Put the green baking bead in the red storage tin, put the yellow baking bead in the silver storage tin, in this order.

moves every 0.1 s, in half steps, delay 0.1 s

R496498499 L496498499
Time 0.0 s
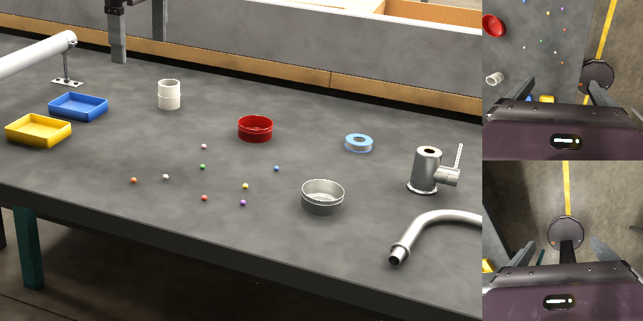C528 R418574378500600500462500407110e356492330 L464582486500600500462500407110e392509509

R496504499 L496502499
R496514497e504516503 L498514500e504516499
R498528498e502532502 L498528498e505532497
R498542498e504542503 L496540497e504542499
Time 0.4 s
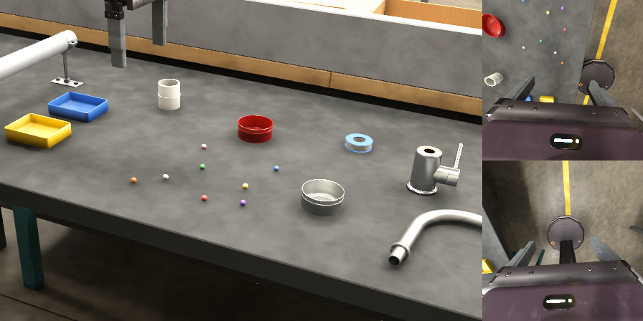C528 R418576378500600500462500407110e356493330 L464584486500600500462500407110e393510509

R498550500e508544501 L496548499e504544501
R496546499e506544501 L498546500e504542501
R496542499e504542501 L498540500e504542499
R496540499e502542502 L496538499e504540499
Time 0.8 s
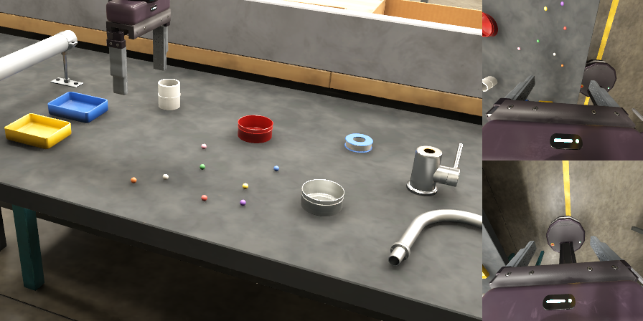C528 R418588378500600500462500407110e356505329 L464596486500600500462500407110e393522509

R496540497e504542503 L496538499e502540498
R498538498e502540502 L496536497e503540496
R498538500e504542503 L496538497e504540499
R496538499e504540503 L496538499e504540499
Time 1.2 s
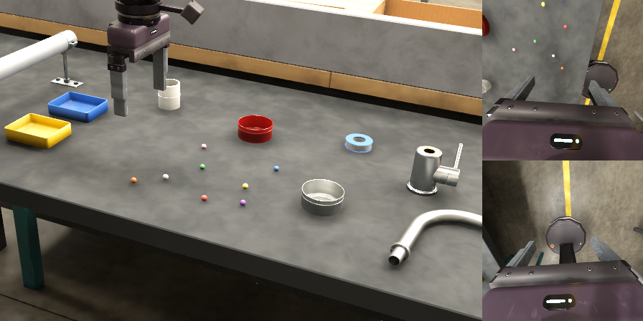C528 R418597378500600500462500407110e356514329 L464605486500600500462500407110e393531509

R496536499e502538502 L498536500e505538497
R498528500e497536506 L498528500e503534494
R498516498e497526506 L496514499e501522492
R496504497
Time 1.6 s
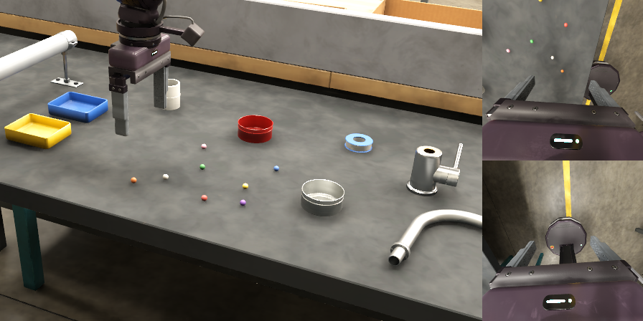C528 R418603378500600500462500407110e356521330 L464611486500600500462500407110e393538508

hold
hold
L498500498
L498500498500500500460
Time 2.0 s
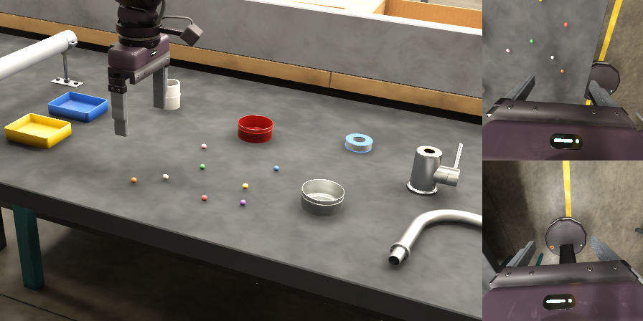C528 R418603378500600500462500407110e355521330 L464611486500600500462500407110e392538508

L506502503500500500460
L516508512500500500460e510488483
L533520523e519476466
L554530534e538484461
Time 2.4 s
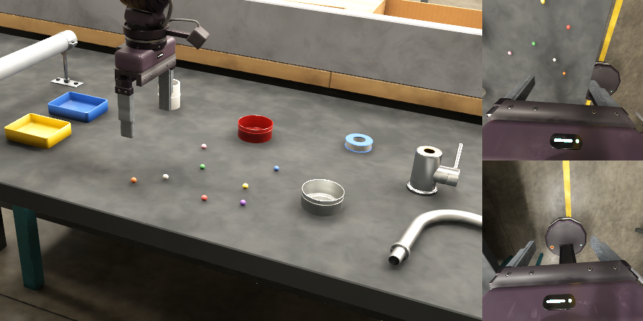C528 R418603378500600500462500407110e356521330 L467613488499600500462499407106e394537507

L565538541500500498460
L569546544500500498460
L561548541500500498460
L550546533500500498460
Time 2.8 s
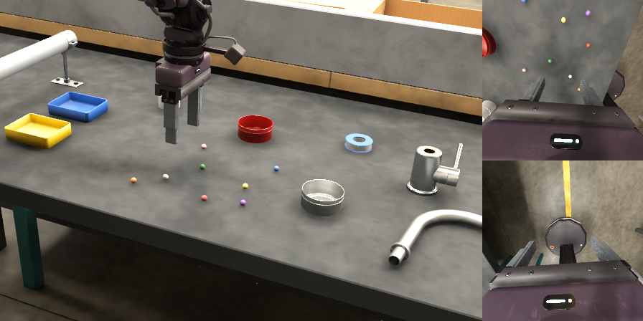C528 R418603378500600500462500407110e356521330 L481622497499600500462499407064e404537500

L534538521500500498471
L518528513
L507514507
L502504502
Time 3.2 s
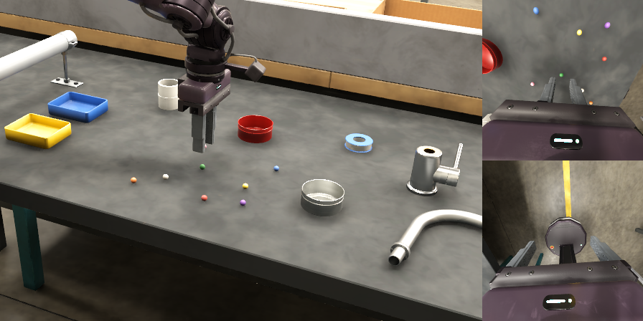C528 R418603378500600500462500407110e355521330 L488630502499600500462499407028e413542497

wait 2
L496498497
hold
L496502497
L498516500
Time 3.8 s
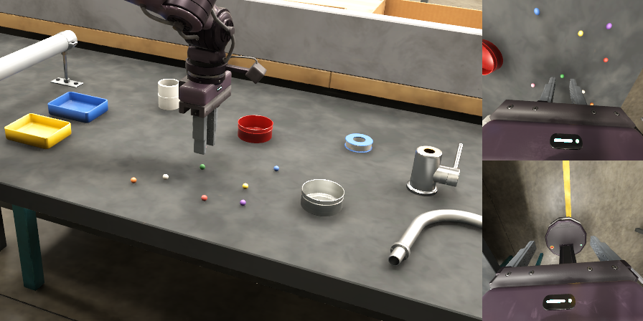C528 R418603378500600500462500407110e355521330 L489630502500600500462500407028e413543498

L498532500502500498500
L498540500
L498538500
L496526499
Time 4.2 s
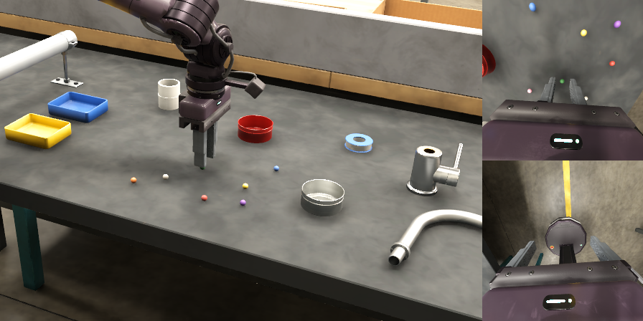C528 R418603378500600500462500407110e355521330 L489638502500600501462501407028e414546499

L496514499
L496504497
hold
L498498500
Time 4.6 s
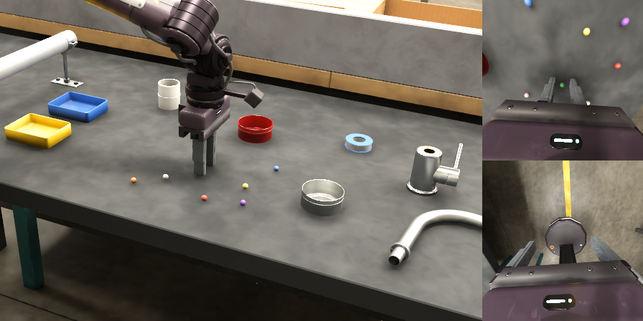C528 R418603378500600500462500407110e355521330 L489641502500600501462501407028e414548500

L498498500500500500495
hold
hold
hold
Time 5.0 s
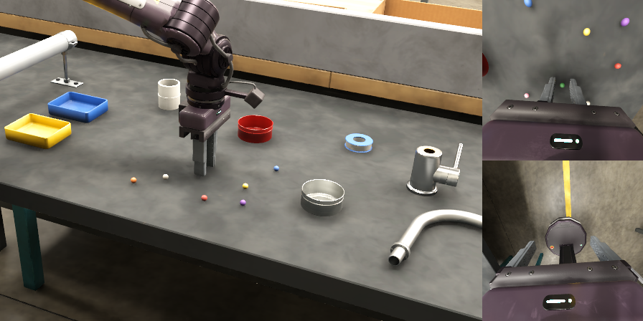C528 R418603378500600500462500407110e355521330 L489641502500600501462501407026e415548500

L496496499500500500495
hold
L498498500500500500495
hold
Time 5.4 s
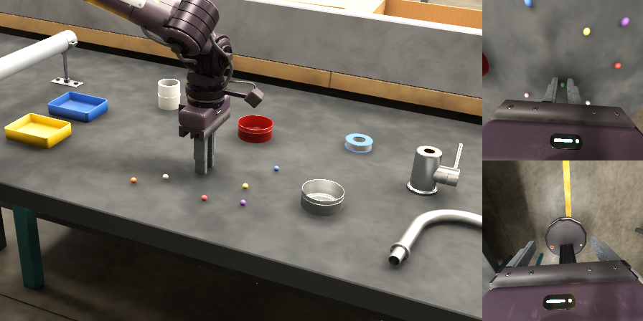C528 R418603378500600500462500407110e355521330 L489641502500600501462501407013e415548500

L498498498500500500496
hold
L496498499500500498497
hold
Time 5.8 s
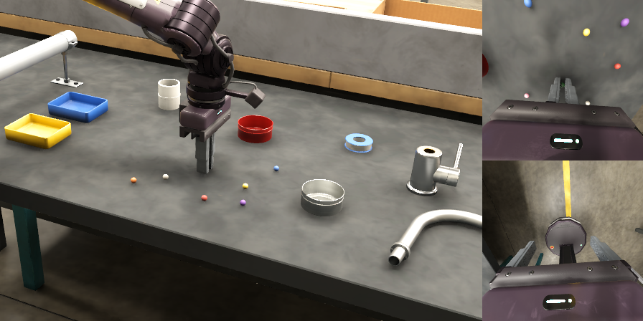C528 R418603378500600500462500407110e355521330 L489641502500600501462501407008e415548500

hold
hold
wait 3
L494496497
hold
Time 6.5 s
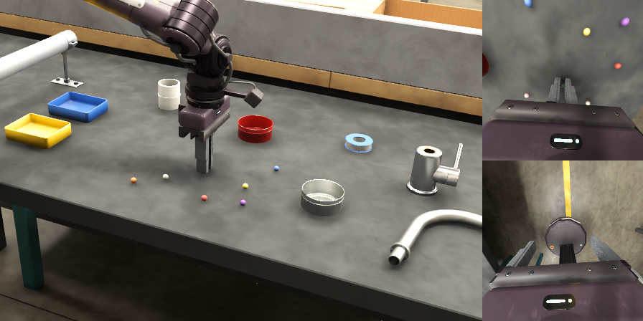C528 R418603378500600500462500407110e355521330 L489641502501600501462501407008e414548501

L496496499
hold
hold
L496484497500500502500
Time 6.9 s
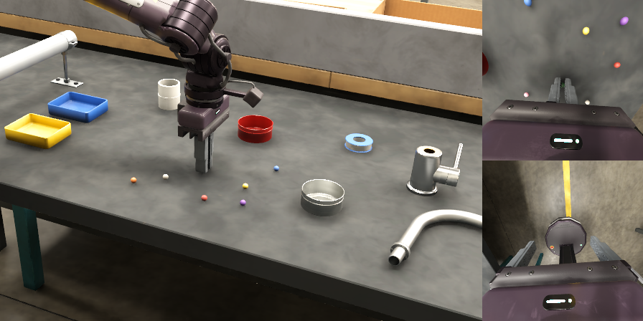C528 R418603378500600500462500407110e355521330 L488641502501600501462501407008e414548501

L496466497498498500500
L498440500497488494500
L501424510496478485500
L517434537494474481500
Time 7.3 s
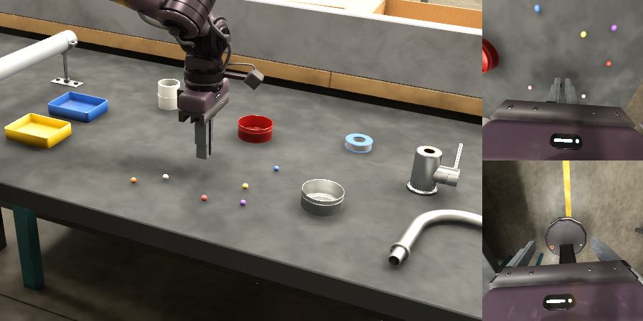C528 R418603378500600500462500407110e355521330 L489632502504600499468500405008e412545501

L534456563494474481500
L544480581496472483500
L547494585498472482500
L547500585501472480500
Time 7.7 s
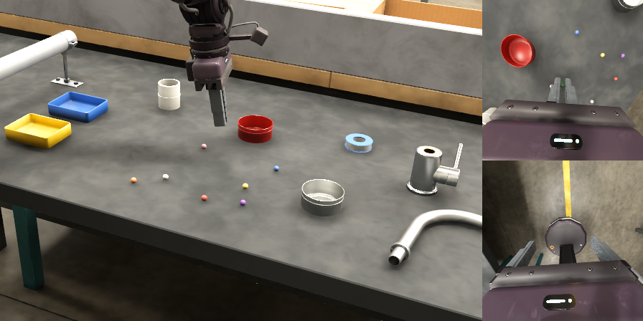C528 R418603378500600500462500407110e356521330 L497624517518598498489500401008e408546505

L545500585501474480500
L540508576501474480500
L536518563503472480500
L522522543505472480500
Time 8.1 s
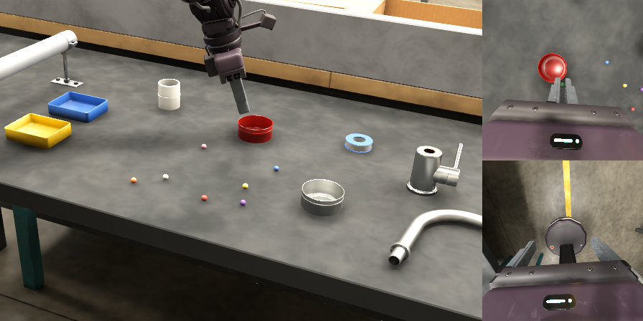C528 R418603378500600500462500407110e355521330 L507626534532595503509500400008e411553508

L511518522505474480500
L503508505502484486500
hold
hold
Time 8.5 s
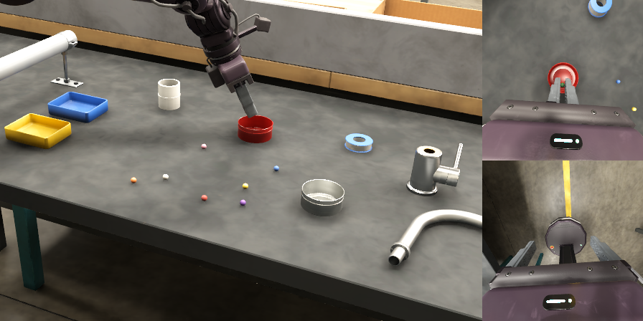C528 R418603378500600500462500407110e355521330 L510629539541591510524500403008e408558513

hold
hold
hold
hold
L494496497
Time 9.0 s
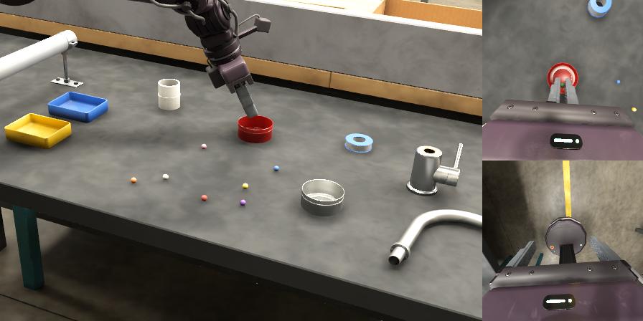C528 R418603378500600500462500407110e355521330 L510629539541591510524500403008e408559513

hold
hold
hold
L504514501
L510528501
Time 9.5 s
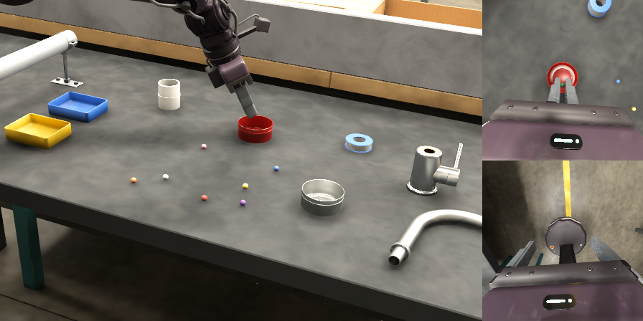C528 R418603378500600500462500407110e355521330 L510629539541591510524500403008e408559513

L512538504
L514536504
L510526501
L504514499500500500507
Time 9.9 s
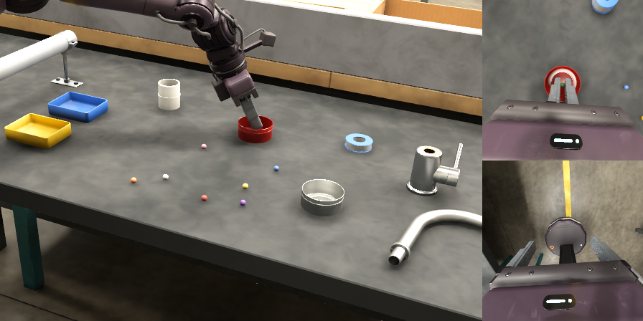C528 R418603378500600500462500407110e355521330 L513637540541591510524500403008e412562512

L498504498
L498498500
hold
hold
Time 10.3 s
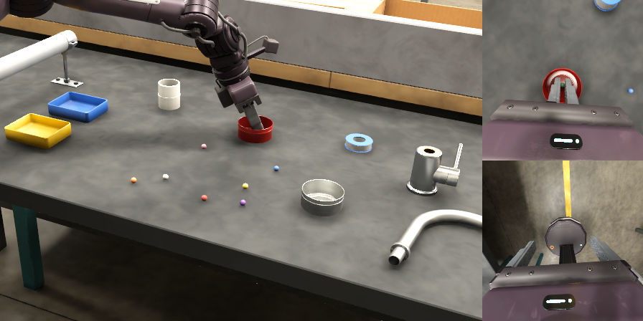C528 R418603378500600500462500407110e355521330 L514639540540591510524500403008e413563511

hold
hold
hold
L488482496
L481464493502500500500
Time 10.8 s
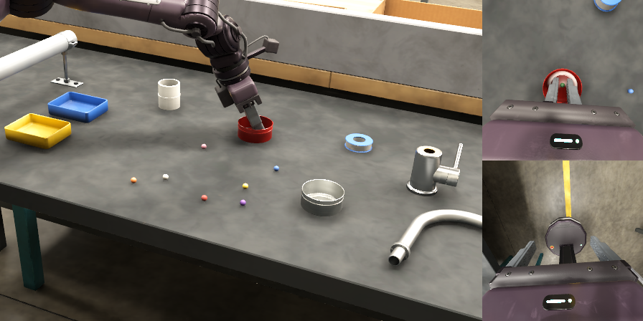C528 R418603378500600500462500407110e355521330 L514638540540591510524500403015e412562511

L471440488
L465426479500500500513
L468436451497500508500
L480458425496500516500
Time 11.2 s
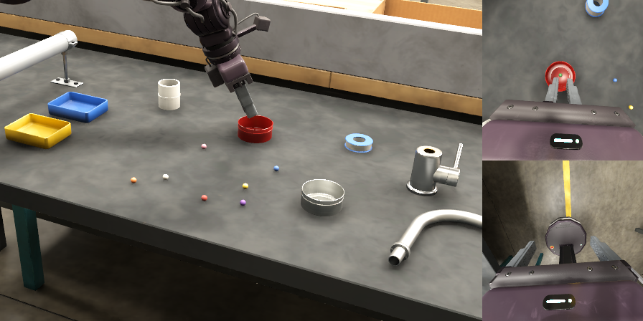C528 R418603378500600500462500407110e355521330 L508626536540591510524500403015e407558514

L493480406498500518500
L497494401497500520500
L497498401495500520500
L497498401494500517500
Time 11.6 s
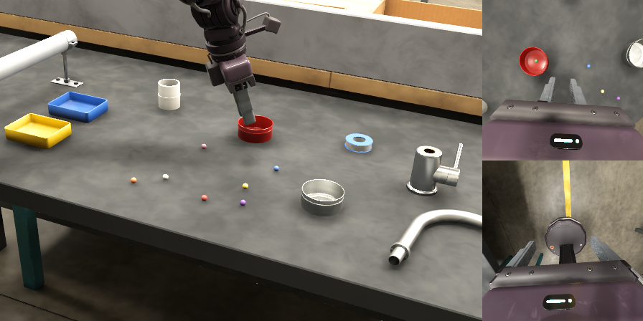C528 R418603378500600500462500407110e356521330 L507623516527596508524501403028e412551506

L497500401494500517500
L499504403496500518500
L499516415496500518500
L499530433494502517500
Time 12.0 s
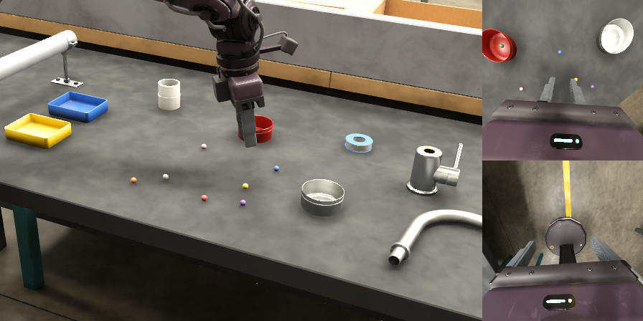C528 R418603378500600500462500407110e355521330 L508624495514599504524501403028e420548493

L497532459493502519500
L496524481496500518500
L497510492
L496500497500500502500
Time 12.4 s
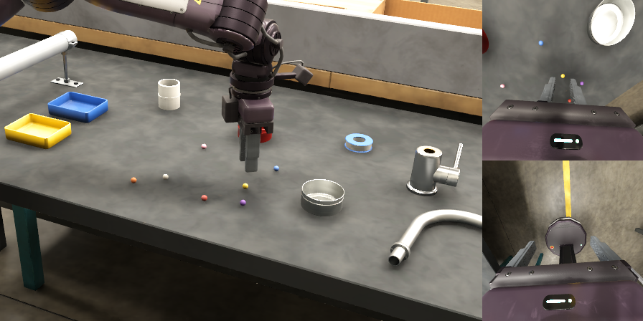C528 R418603378500600500462500407110e355521330 L508630487500600501524501403028e430552481

hold
hold
L496514499498500500500
L494530499
